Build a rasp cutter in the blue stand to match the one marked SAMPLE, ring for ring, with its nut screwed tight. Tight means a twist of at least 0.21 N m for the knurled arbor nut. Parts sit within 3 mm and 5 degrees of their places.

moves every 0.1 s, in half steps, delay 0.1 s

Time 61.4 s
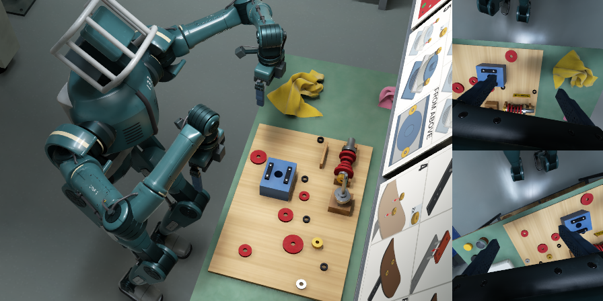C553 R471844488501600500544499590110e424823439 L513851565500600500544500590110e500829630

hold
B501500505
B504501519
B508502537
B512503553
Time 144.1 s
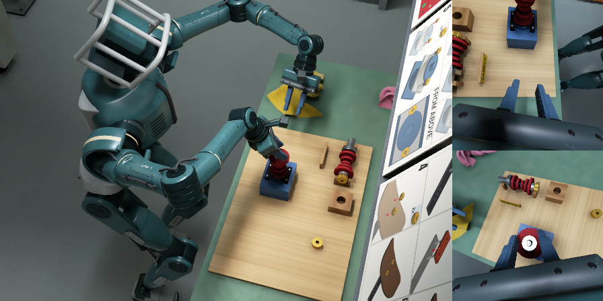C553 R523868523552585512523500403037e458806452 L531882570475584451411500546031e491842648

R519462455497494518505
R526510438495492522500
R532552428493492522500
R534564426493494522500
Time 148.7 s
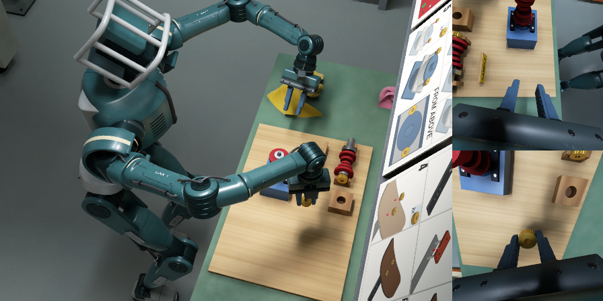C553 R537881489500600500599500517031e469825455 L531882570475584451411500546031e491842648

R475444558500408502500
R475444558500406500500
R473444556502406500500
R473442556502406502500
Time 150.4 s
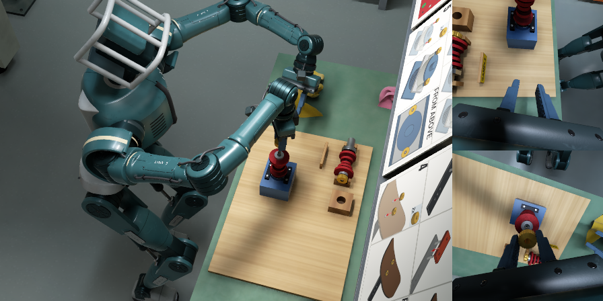C553 R519863523499600500477500597031e472817465 L531882570475584451411500546031e491842648

R498532498
R498520500
R500514500
R500512500
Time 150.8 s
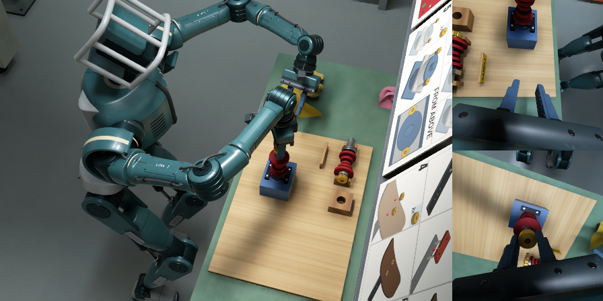C553 R519869523499600500477500597031e473820464 L531882570475584451411500546031e491842648

R500512500
R500516500
hold
hold
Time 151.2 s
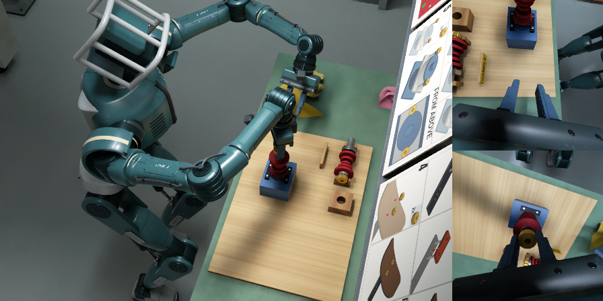C553 R519869523500600500478500597031e473820464 L531882570476584451411501546031e491842648

R502510500500498502500
R502506500
R504504498
hold
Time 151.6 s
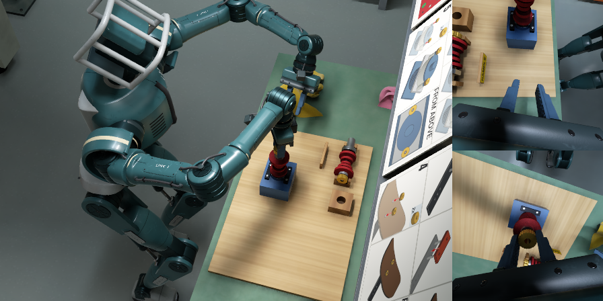C553 R519869523500600500477500597031e473820464 L531882570475584451411500546031e491842648

hold
R500498500
hold
hold
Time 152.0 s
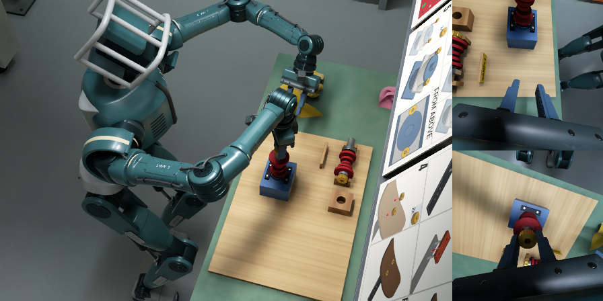C553 R520870523500600500477500597031e473820464 L531882570475584451411500546031e491842648

R500502500
R500506502
R500508500
R500508500
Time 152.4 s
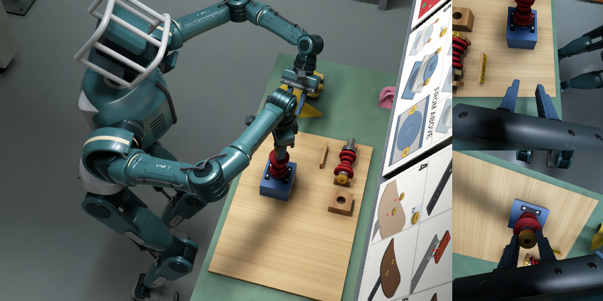C553 R520871523500600500477500597031e473821464 L531882570475584451411500546031e491842648

hold
hold
hold
R500500500500538500500
R500502500500576500500e496484502
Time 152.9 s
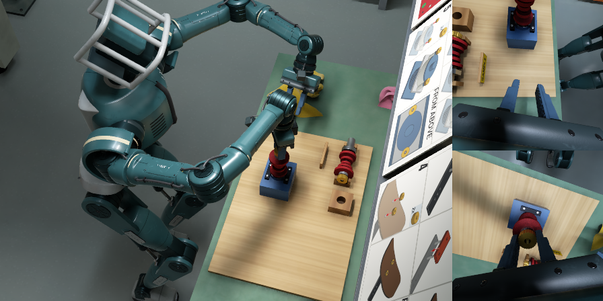C553 R520871523500600500477500597031e473821464 L531882570475584451411500546031e491842648

R500502500500598500500
R500502500498608500500
R500502500498612500500
R500502500498614498500e494480506
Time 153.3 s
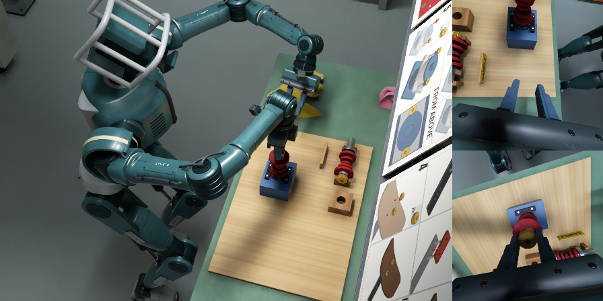C553 R520871523499600500542500591031e472818465 L531882569475584451411500546031e491842648

R500502500498614498500
R500502500498612500500
R502502500498612500500e495480510
R502502500498614500500
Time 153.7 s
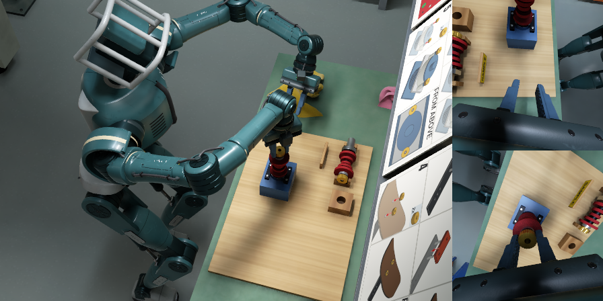C553 R520871523500600500595500530031e471814465 L531882570475584451411500546031e491842648

R502502500498614500500
R502502500500614500500e493476510
R502502500500614500500
R502502500498612500500
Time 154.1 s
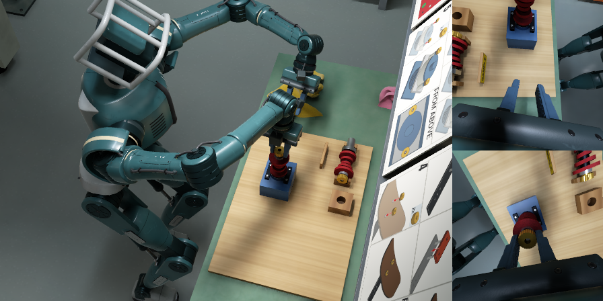C553 R520871523500600500586500450031e469809467 L531882570475584451411500546031e491842648

R502502500498612500500
R502502498498614500500e491474515
R502502498498614500500
R502502498498614500500
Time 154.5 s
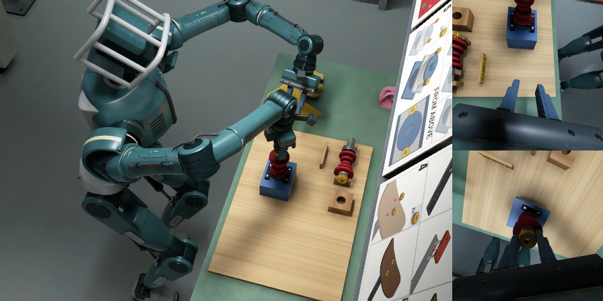C553 R520871523499600501510501401031e467803471 L531882570475584451411500546031e491842648

R502502498498614500500
R500502498498614500500
R500502498498614500500e493482516
R500500498496612500500e495490512
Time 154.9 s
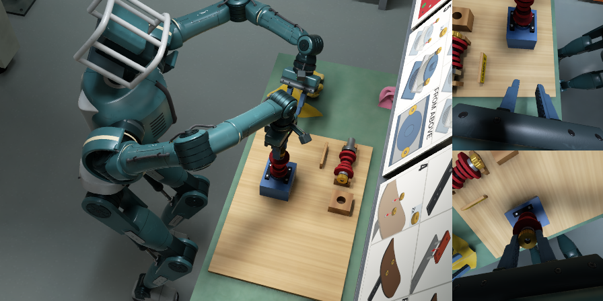C553 R520871523500600501433501426031e465799474 L531882570475584451411500546031e491842648

R502500498496612500500e498498506
R500500498498612500500e502500502
R500500498498604500500
R500500498498590500500e497492510
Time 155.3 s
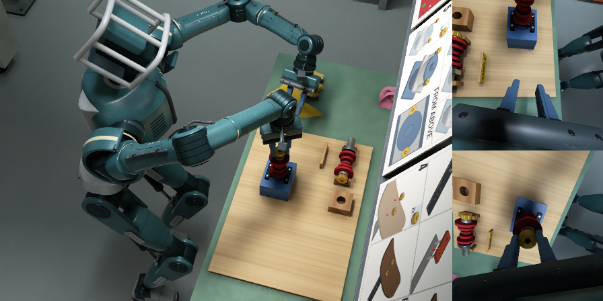C553 R520871523500600501400500498031e465798475 L531882570475584451411500546031e491842648

R500500498498554502500
R500500498500520502500
hold
hold
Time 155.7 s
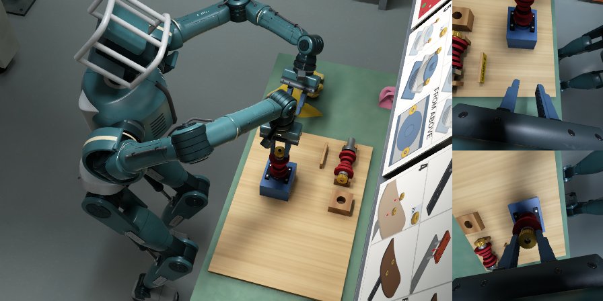C553 R520872523500600500405500531031e464797476 L531882570475584451411500546031e491842648

R500502500498498500515
R500502500498488500509
R500498500500456502500
R500496500502424502500
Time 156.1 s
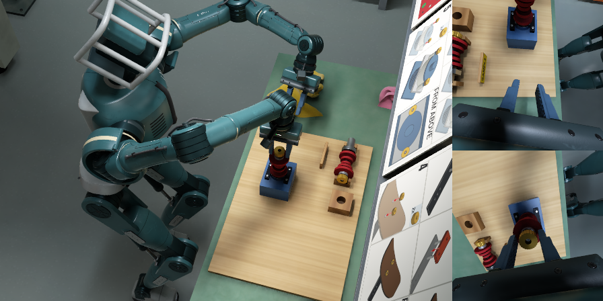C553 R520872523500600500404500528040e464797476 L531882569475584451411500546031e491842648

R500500500502400500500
R500500500500388500500
R498500500500384500500
R500500502502384500500e509522485
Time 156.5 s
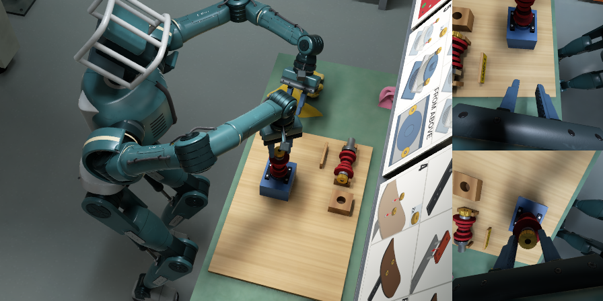C553 R520871523500600500408500461040e467802471 L531882569475584451411500546031e491842648

R500502500502384500500
R500500500500384500500
R500500500500384500500
R500500500502384500500
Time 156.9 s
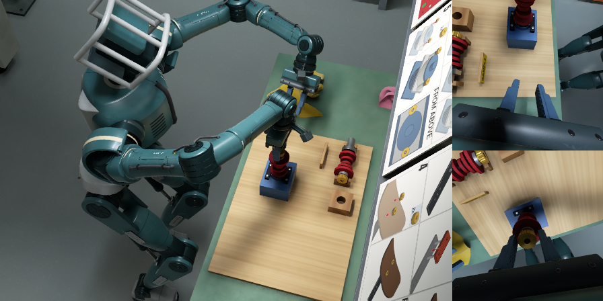C553 R519871523500600500469500405040e469807468 L531882569475584451411500546031e491842648

R500502500502382500500e507520492
R500502500500382500500
R500500502500384500500
R500500500500384502500
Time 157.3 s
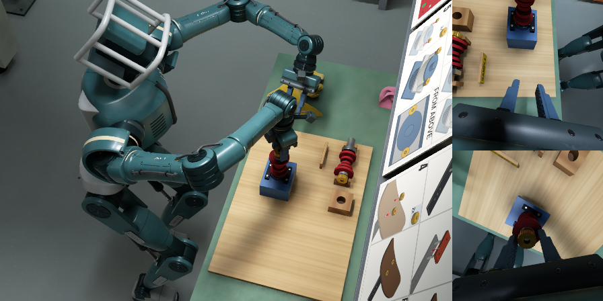C553 R520871523500600500552500415040e470812466 L531882569475584451411500546031e491842648

R500500500502384502500
R500500500502384500500e506516494
R500500500502382500500
R500500502500382500500
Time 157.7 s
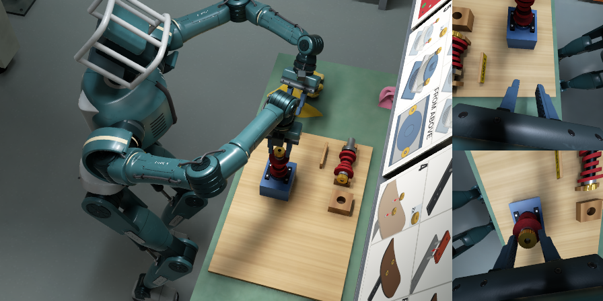C553 R520871523500600500599500483040e472817465 L531882569475584451411500546031e491842648

R500502500500384500500
R500500500500384502500e502512498
R500500500502384502500
R500500500502382500500
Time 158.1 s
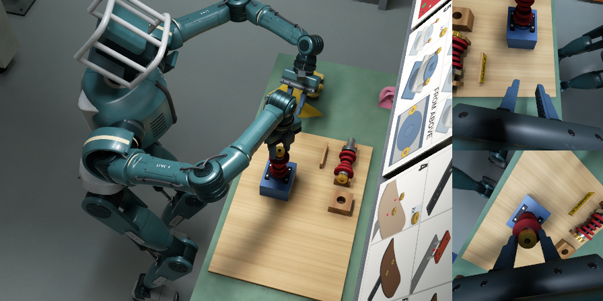C553 R520871523500600500577500564040e473820464 L531882570475584451411500546031e491842648

R500500500502382500500
R500500500500386500500
R500500500500394500500e502506500
R500500500500406500485
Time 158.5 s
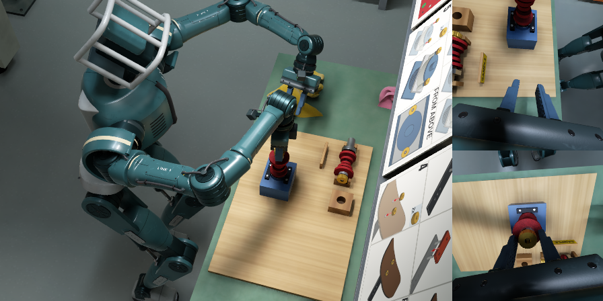C553 R520871523500600500502500600040e474824463 L531882569475584451411500546031e491842648

R500500500500440500500
R500500500500480500500
R500500500500530500500
R500500500500572500500
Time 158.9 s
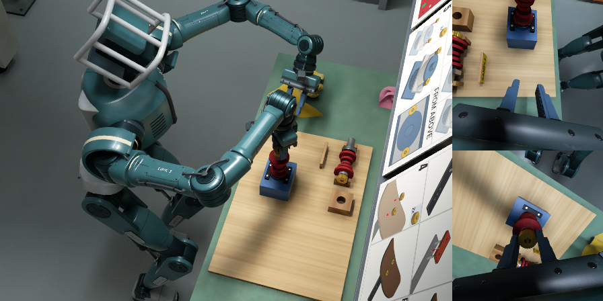C553 R520871523500600500458500591032e474825463 L531882570475584451411500546031e491842648

R500500500498598500500
R500502500498608500490
R500502500498612500500e496482504
R500502500498614500500
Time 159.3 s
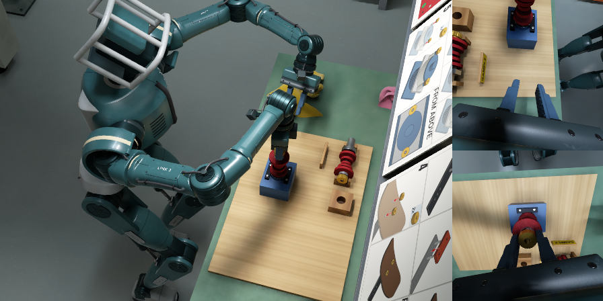C553 R520871523500600500531500595031e473822464 L531882569475584451411500546031e491842648

R500502500498614500500
R500502500498614500500
R500502500498614500500
R500502500498614500500e494478506
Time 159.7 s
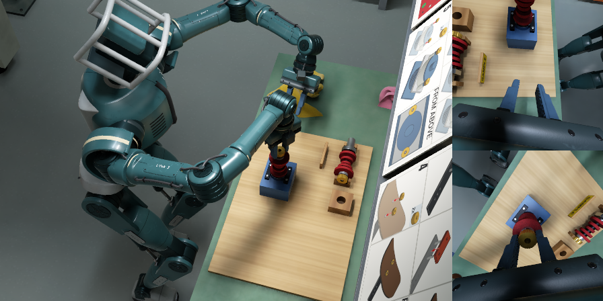C553 R520871523500600501587500550031e473820464 L531882569475584451411500546031e491842648

R500502500498614500500
R500500500498614502500
R500500500498612502500
R500500500498612500500
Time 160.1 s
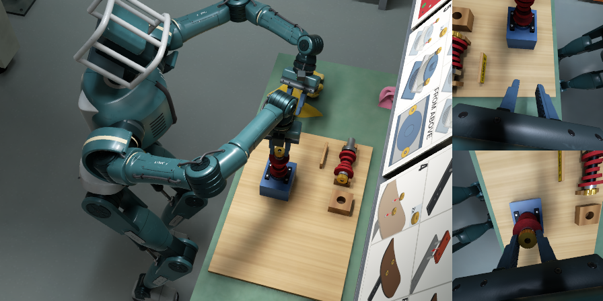C553 R520871523500600501595500469031e471816465 L531882570475584451411500546031e491842648

R498500500498614500500e493476508
R500500498498614500500
R500500500498614502500
R500500498498614500500
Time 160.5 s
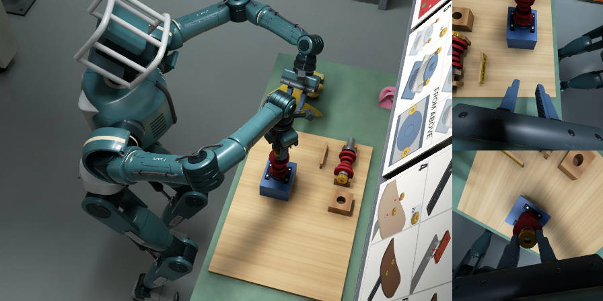C553 R520871523500600500541500409031e470812466 L531882570475584451411500546031e491842648

R500500498498614500500e491474513
R500500498498614500500
R500500498498614500500
R500500498498612500500
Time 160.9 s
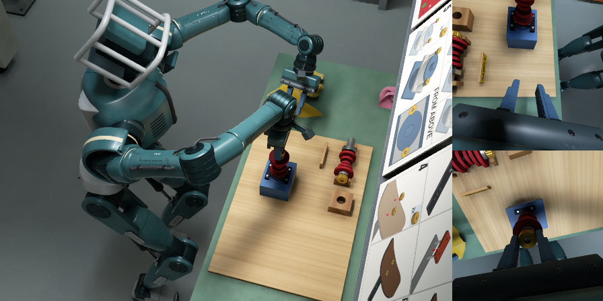C553 R519872523500600501459501409031e468807468 L531882570475584451411500546031e491842648

R500500498498612500500
R500500498498614500500e491470523
R500500498496614502500
R500500498498612502500
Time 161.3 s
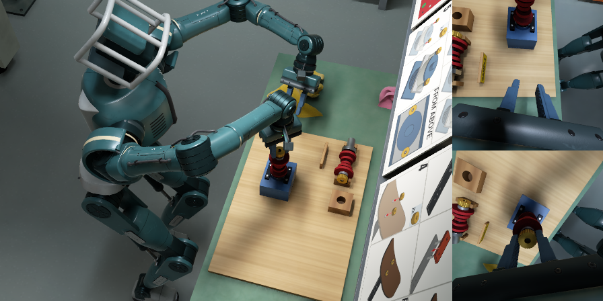C553 R520872523500600501402501479031e466800472 L531882570475584451411500546031e491842648

R500500498498604502500
R500500498498590502500
R500500498498556502500
hold
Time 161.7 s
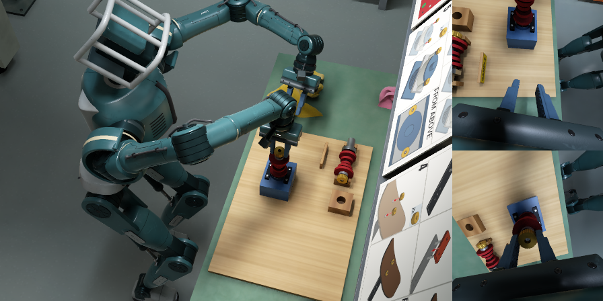C553 R520872523500600501409500542031e464797475 L531882570475584451411500546031e491842648

hold
hold
R500500498498496500514
R500500498498488500508
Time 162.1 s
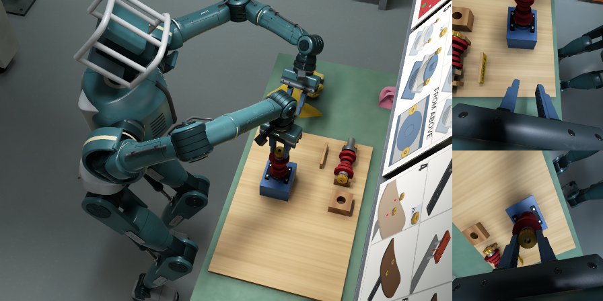C553 R520872523500600501413500550031e464797476 L531882570475584451411500546031e491842648

R500500500500460502500
R500500502500428502500
R500500500500404500500
R498500500502392500500
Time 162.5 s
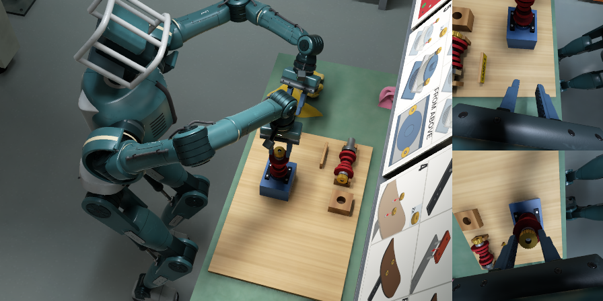C553 R520872523500600500401500515039e465799474 L531882569475584451411500546031e491842648

R498500500502388500500
R500500502500388500500e509522487
R500500502500388500500
R500502502500388502500
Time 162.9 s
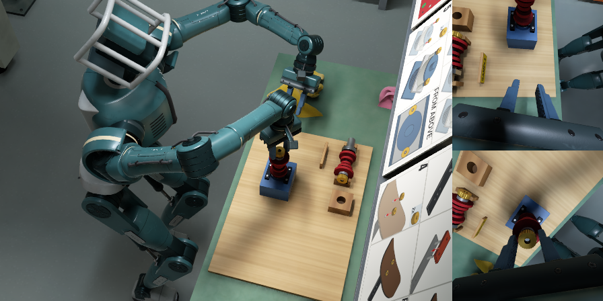C553 R520871523500600500422500438039e467804470 L531882569475584451411500546031e491842648

R500502500502388502500
R500500500502388500500e505520488
R500500500502388500500
R500500500500388500500
